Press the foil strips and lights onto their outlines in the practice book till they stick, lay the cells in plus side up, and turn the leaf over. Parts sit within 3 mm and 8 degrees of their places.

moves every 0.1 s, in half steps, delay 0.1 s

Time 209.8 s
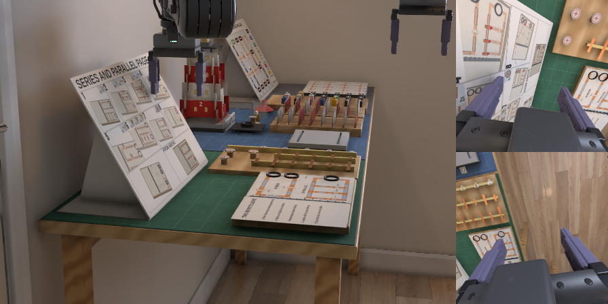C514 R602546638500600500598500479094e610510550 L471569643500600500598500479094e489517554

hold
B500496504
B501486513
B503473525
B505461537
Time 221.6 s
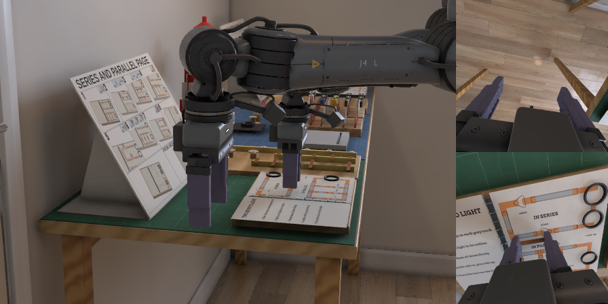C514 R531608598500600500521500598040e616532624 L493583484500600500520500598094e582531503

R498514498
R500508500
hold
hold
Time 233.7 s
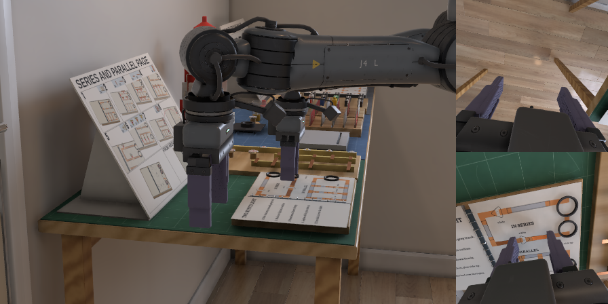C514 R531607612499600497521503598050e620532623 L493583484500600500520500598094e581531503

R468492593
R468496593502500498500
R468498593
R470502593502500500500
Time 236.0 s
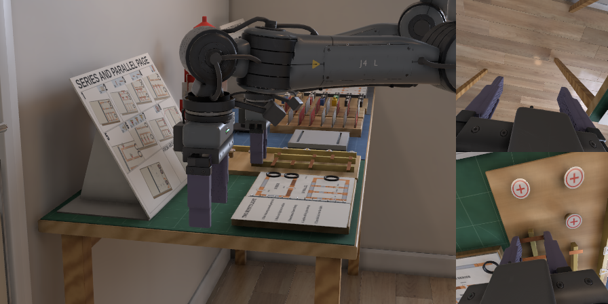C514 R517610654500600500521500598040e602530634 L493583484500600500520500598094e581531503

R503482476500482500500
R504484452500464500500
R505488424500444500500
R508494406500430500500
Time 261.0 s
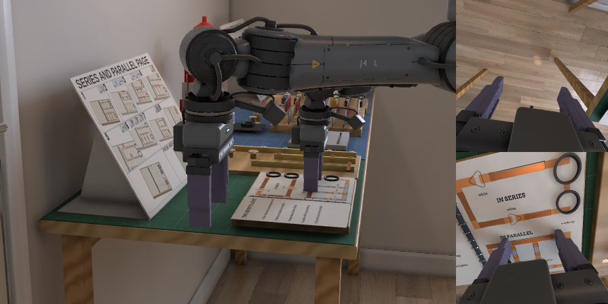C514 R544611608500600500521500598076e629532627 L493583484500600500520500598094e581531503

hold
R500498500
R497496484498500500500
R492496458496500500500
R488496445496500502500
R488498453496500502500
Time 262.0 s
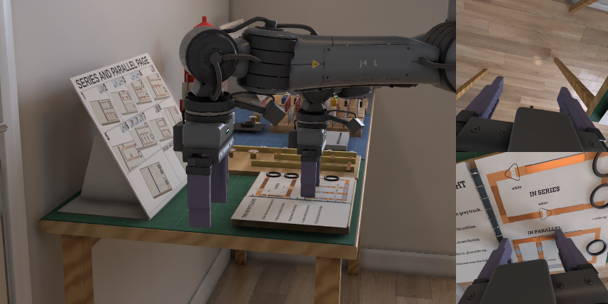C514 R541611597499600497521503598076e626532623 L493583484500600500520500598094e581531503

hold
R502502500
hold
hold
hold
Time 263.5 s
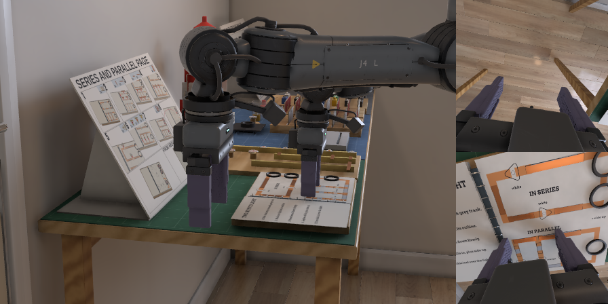C514 R541610597499600497521503598076e626532624 L493583484500600500520500598094e581531503

R511482532
R518488559
R525492579
R528492589502500500500
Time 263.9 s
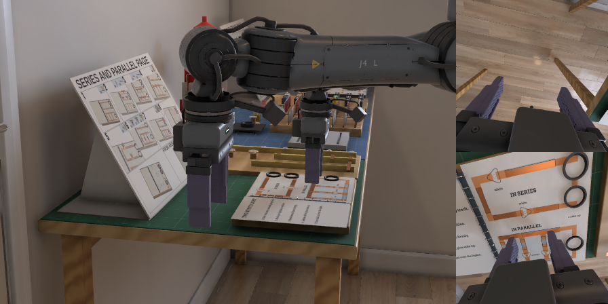C514 R544606607499600497521503598050e630532625 L493583484500600500520500598094e581531503

R528494591
R526496591502500498500
R528498591
R528500589502500500500
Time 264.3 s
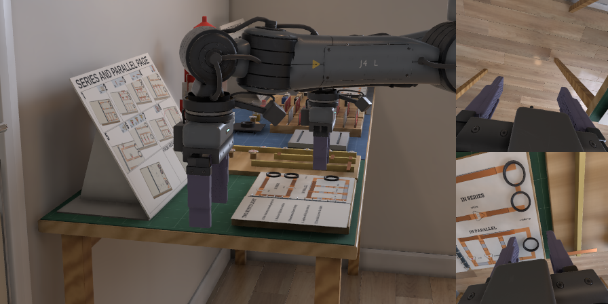C514 R551605627500600498521502598050e639531625 L493583484500600500520500598094e581531503

R528502589
R526504591502500500500
R526504589
R527506585502500498500
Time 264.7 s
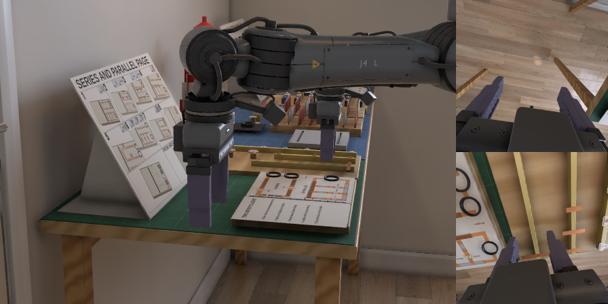C514 R557606647500600499521502598050e641530621 L493583484500600500520500598094e581531503

R523508575
R516512555502500500500
R511516532
R503516516
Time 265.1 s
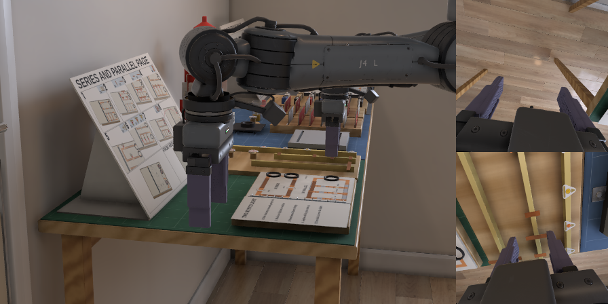C514 R562608662500600499521501598050e639531620 L493583484500600500520500598094e581531503

R500516506
R500510500
hold
hold
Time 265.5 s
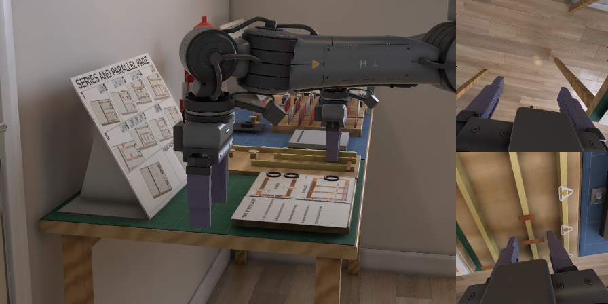C514 R562611663500600500521500598050e638531621 L493583484500600500520500598094e581531503

hold
R500500500500500500488
hold
hold
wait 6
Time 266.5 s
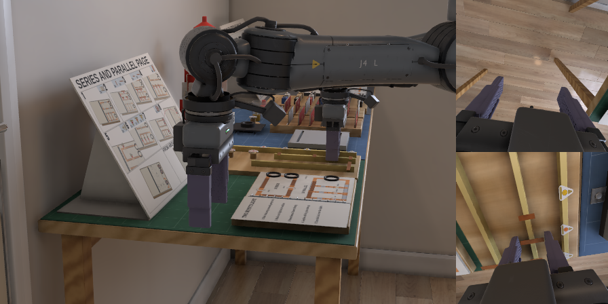C514 R562611663500600500521500598040e638531621 L493583484500600500520500598094e581531503

hold
R500494500
R500486500
R498482492
R499482476
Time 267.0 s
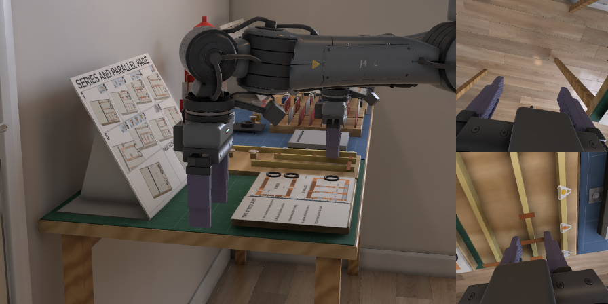C514 R562608663500600500521500598040e638531621 L493583484500600500520500598094e581531503

R498486450
R497490422
R494494406
R494496400
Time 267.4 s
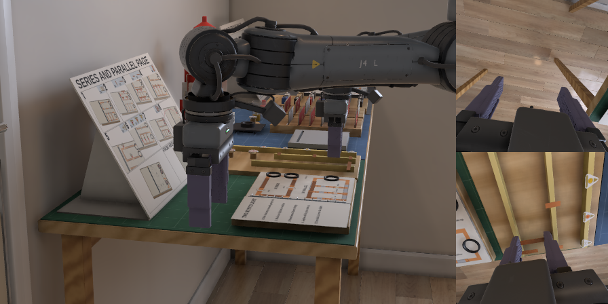C514 R561605649500600500521500598040e643530620 L493583484500600500520500598094e581531503

R494496400
R496498402
R494502400
R494502400
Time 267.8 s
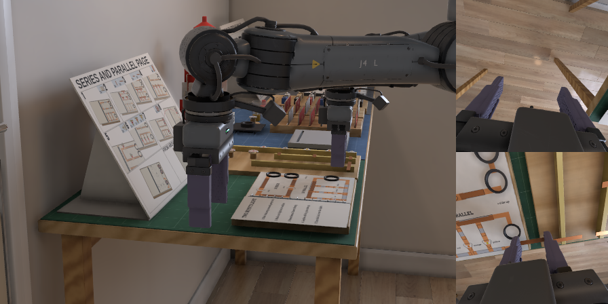C514 R560605627500600500521500598040e648528626 L493583484500600500520500598094e581531503

R494504402
R494506402
R494508404
R496510408
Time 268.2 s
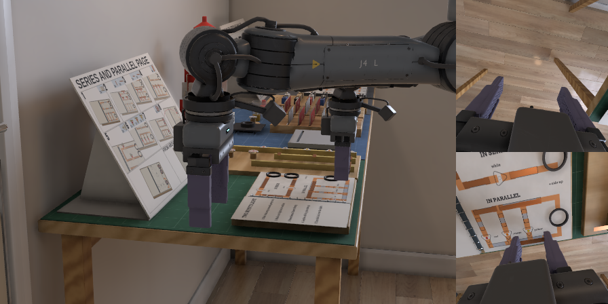C514 R559606605500600500521500598040e643530632 L493583484500600500520500598094e581531503

R495512426500500500500
R496514450
R499516474
R500516492
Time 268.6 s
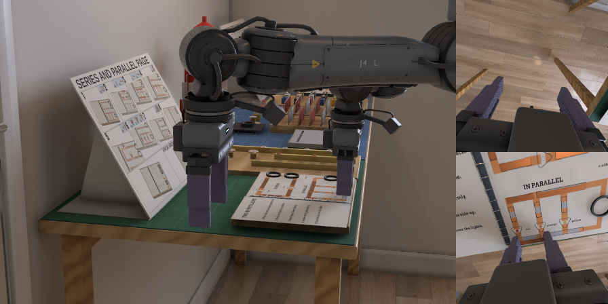C514 R558609591500600501521500598040e635531631 L493583484500600500520500598094e581531503

R500512498
hold
hold
hold
R500500502500500500506
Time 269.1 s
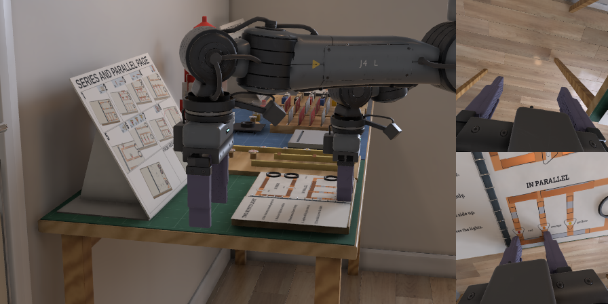C514 R558611590500600500521500598040e635532630 L493583484500600500520500598094e581531503

hold
hold
hold
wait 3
R500496500
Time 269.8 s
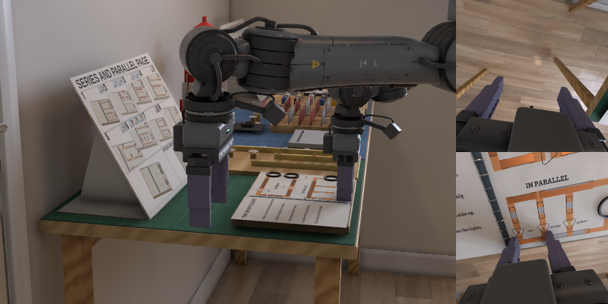C514 R558611590500600500521500598046e635532630 L493583484500600500520500598094e581531503

R502494510
R507496528504500500500
R509498536506500498500
R507500532
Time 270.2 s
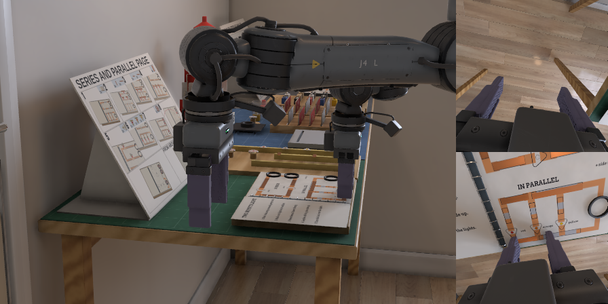C514 R559610594500600502521498598046e636531632 L493583484500600500520500598094e581531503

R503502520
R502504508502500500500
R500504502
R500504500
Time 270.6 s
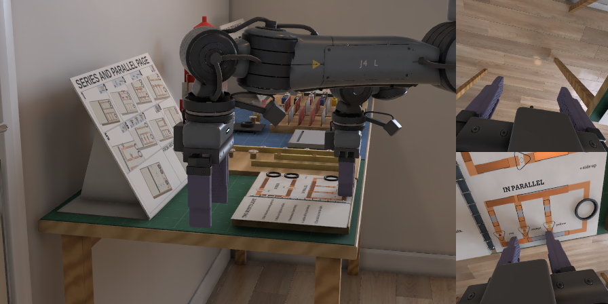C514 R560611598501600504521496598046e637531634 L493583484500600500520500598094e581531503

R502504500
hold
hold
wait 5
R500500500
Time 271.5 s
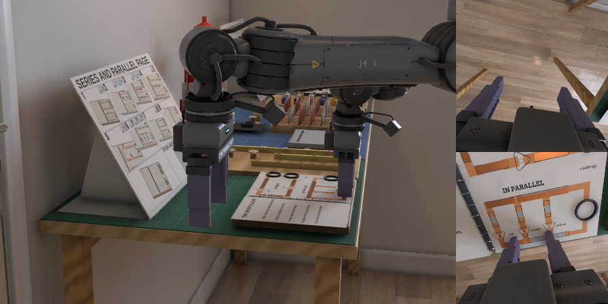C514 R559611598500600503521497598046e637531634 L493583484500600500520500598094e581531503

hold
hold
hold
R500492498500500500534
R502484502
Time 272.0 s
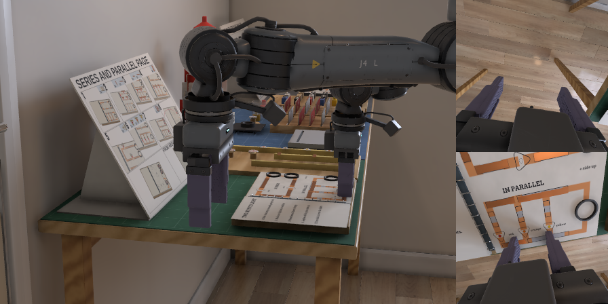C514 R559611598501600504521496598046e637531634 L493583484500600500520500598094e581531503

R503480514
R507480532
R512484557498500500500
R517488579
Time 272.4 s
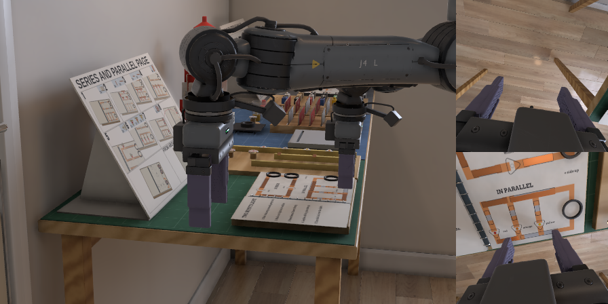C514 R560606603501600503521497598074e639530636 L493583484500600500520500598094e581531503

R518492589498500500500
R516496589
R516500589498500500500
R517502589
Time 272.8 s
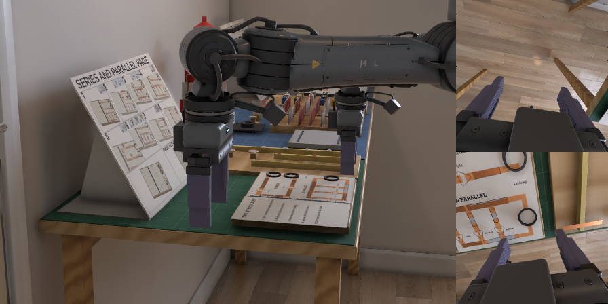C514 R564605622501600501521498598080e650528632 L493583484500600500520500598094e581531503

R517506583500500502500
R515508577500500502500
R512514555
R505518532500500500500
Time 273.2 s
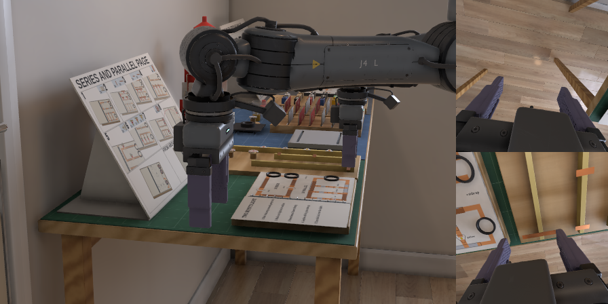C514 R568607640500600500521500598080e653526622 L493583484500600500520500598094e581531503

R501518514
R500516504
R502510502
hold
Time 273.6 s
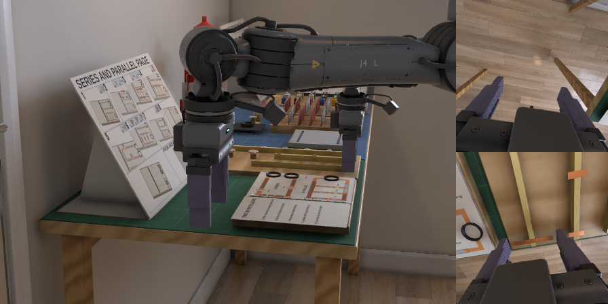C514 R569610643500600500521500598080e652527621 L493583484500600500520500598094e581531503

R500500500
hold
R498500500500500500488
hold
R500500498
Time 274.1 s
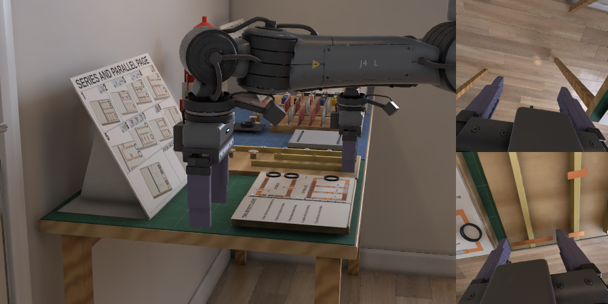C514 R568610643500600500521500598080e652527621 L493583484500600500520500598094e581531503

hold
hold
hold
hold
R500492500
